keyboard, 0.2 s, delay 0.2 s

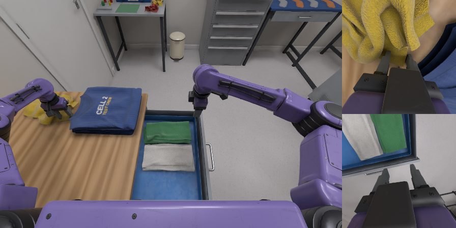R 118 527 387, 0 99 11, 3 -11 99, 60. L -592 647 427, -8 100 -2, 97 9 24, 46. Base. Head 0 56. Camera 1482, 0 83 56, 100 0 0

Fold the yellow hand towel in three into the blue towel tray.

L> a2 s2 j1 x13
